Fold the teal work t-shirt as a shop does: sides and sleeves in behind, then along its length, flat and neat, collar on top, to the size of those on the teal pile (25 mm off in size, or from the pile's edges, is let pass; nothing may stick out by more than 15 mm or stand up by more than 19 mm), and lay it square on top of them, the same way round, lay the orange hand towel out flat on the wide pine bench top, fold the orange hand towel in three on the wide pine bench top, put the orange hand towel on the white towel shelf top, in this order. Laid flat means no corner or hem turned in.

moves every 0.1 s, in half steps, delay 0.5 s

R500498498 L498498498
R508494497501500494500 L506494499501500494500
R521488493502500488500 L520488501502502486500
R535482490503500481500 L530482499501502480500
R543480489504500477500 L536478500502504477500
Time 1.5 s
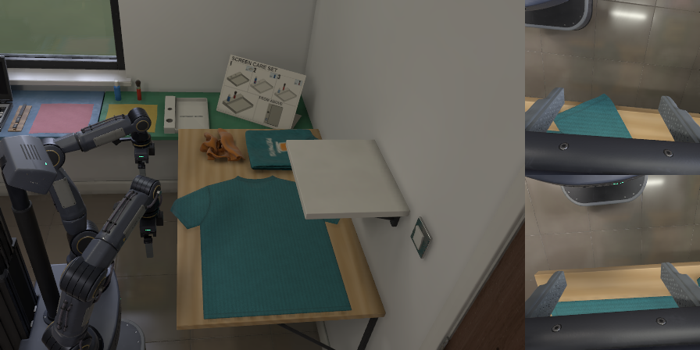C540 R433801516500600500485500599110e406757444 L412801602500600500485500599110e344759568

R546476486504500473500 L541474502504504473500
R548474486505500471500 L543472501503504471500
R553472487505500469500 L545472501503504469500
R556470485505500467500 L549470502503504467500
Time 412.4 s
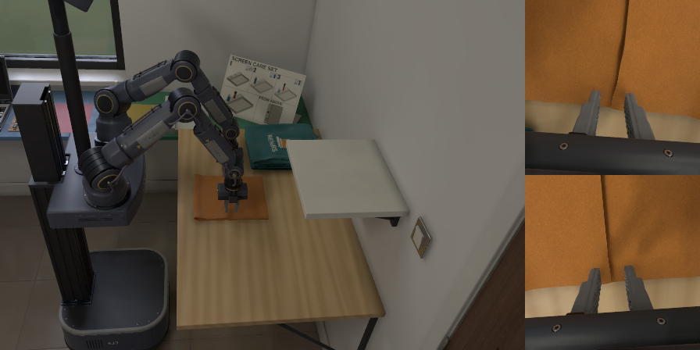C540 R496835593499600505599500513027e452711584 L491835645501600495401500488027e446711647

R545500505500500500505 L545498505500500500504
R562502506 L564500506
R566500508500502498507 L566502508500500500507
R566500508 L566500508
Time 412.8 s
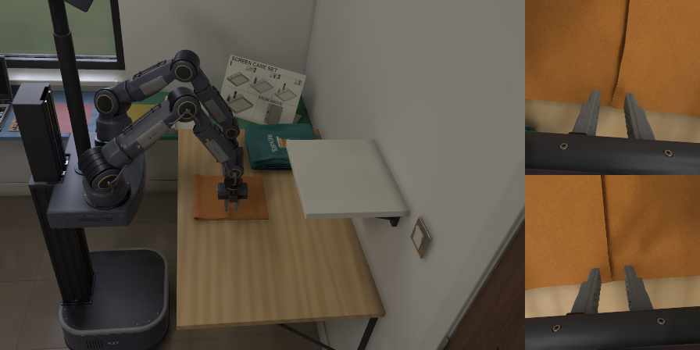C540 R496835593499600505599500513027e452711584 L491835645501600495401500488027e446711647

R562502506500500500500 L562502506
R554510506 L554510506
R547518505 L548518506
R535522504 L537522504
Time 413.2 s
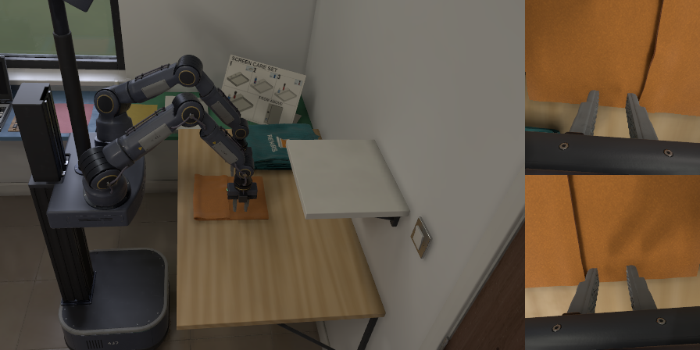C540 R509835594499600505599500513034e456718585 L504835646500600495401500488034e450718648

R527522504500500498503 L527522504500500498503
R512518502 L512518502
R504514499 L504514499
R498510500 L498510498
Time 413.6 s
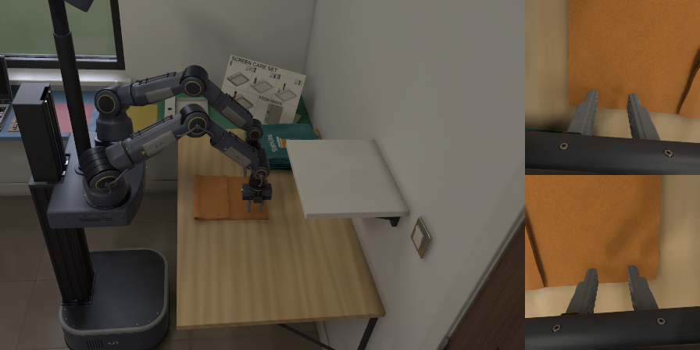C540 R521837596499600505599501512034e462729584 L516837648500600495401500488034e455729648

R498506500502500500497 L498504500502500500497
R496504501 L496502501
R494504499500500500490 L494502499500500500490
R492504499500500500490 L492502499
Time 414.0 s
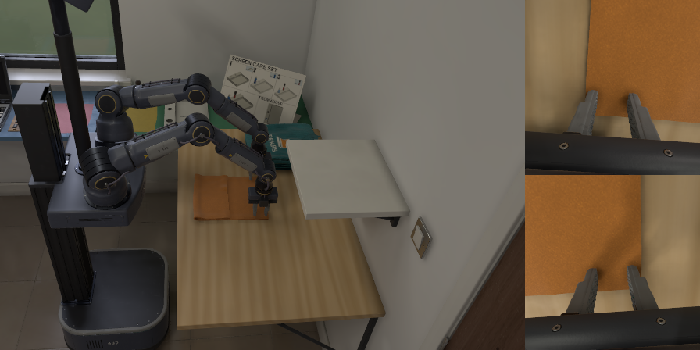C540 R525842596499600505599500512034e464735584 L521842648501600494401500488034e457735649

R490504500500500500490 L490502500500500500490
R492504499500500500497
R490504500500500502493 L492502499
R489504498 L492502499500500500490
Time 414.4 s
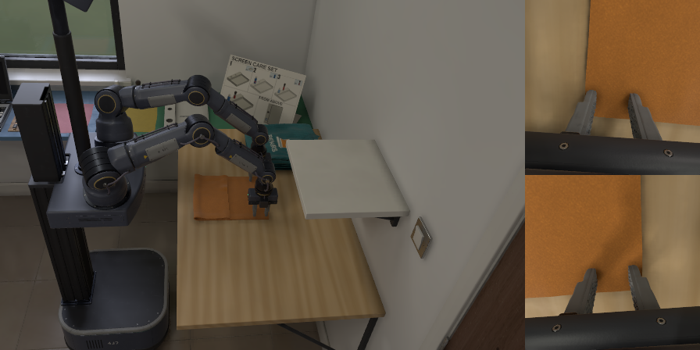C540 R525842596499600505599500512036e464735584 L521842648501600495401500488036e457736648

R489504498500500500496 L492502499500500500490
R489504498 L492502499
L492502499500500500497
R492504499
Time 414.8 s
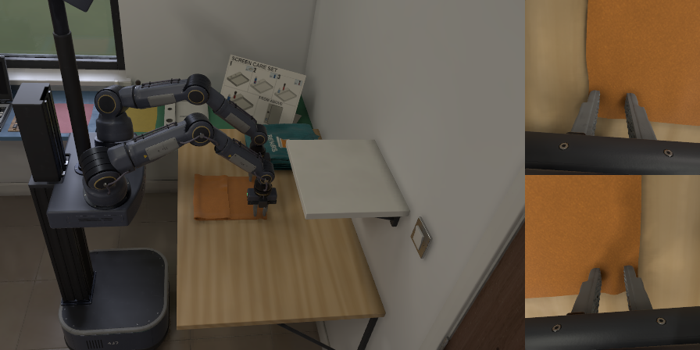C540 R524842596500600505599500512020e464734584 L519842648501600495401501488026e457735648

hold
hold
hold
R498496498498500502504 L498494500500500502506
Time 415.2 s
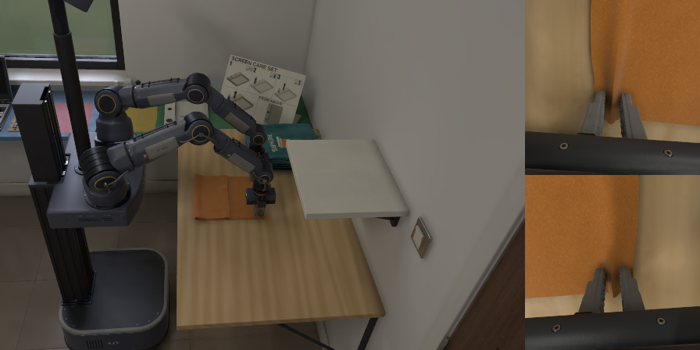C540 R524842596500600506599499512016e463733584 L518842648502600495401501488014e457733648

R500486500498500502518 L502484500500500502520
R508476501 L508474501500500500500
R516468501502500500534 L516468501500500498536
R531476503 L531478505
R543488505500500500500 L543488505
R531498503 L531498503
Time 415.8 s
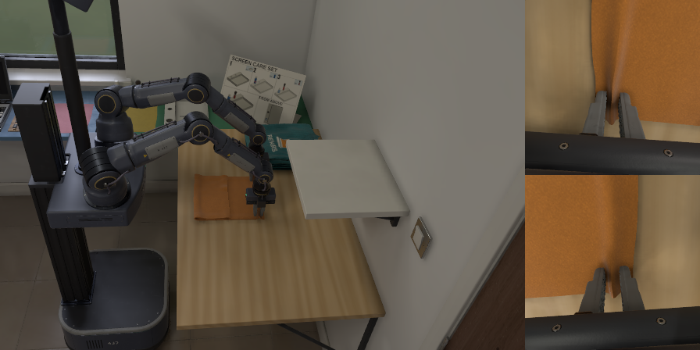C540 R524841596499600505599500512016e463733584 L518841648501600495401500487014e456733648

hold
L496496501
hold
hold
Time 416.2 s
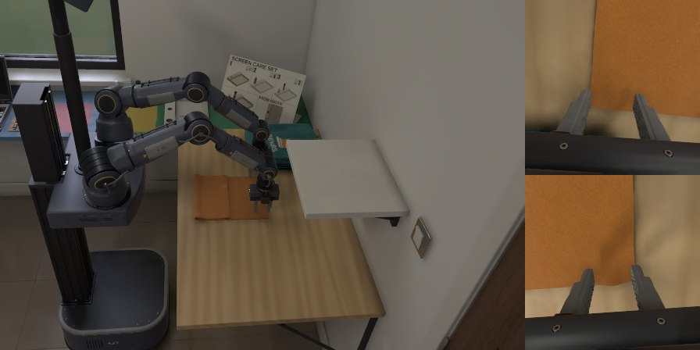C540 R529836597499600506599500512050e465736583 L524836649501600495401501488050e457737649

hold
R492510499500500502484 L494512499500500502484
R486522498499500504478 L489522498499500504478
R488524498499500504500 L489524498499500504500
